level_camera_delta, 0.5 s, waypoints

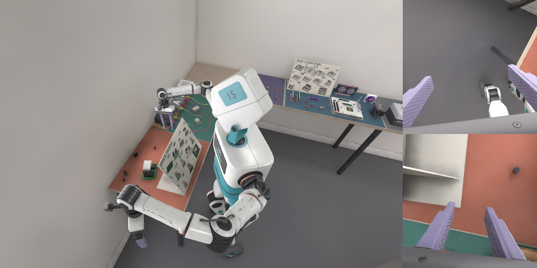R -193 1066 1071, 13 97 -22, -94 20 29, 51. L -202 881 309, 0 100 0, -21 0 98, 128. Base. Camera 2029, 3 73 69, 100 -4 0

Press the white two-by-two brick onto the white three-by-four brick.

R619550646522547501500 L500500500 B500500500
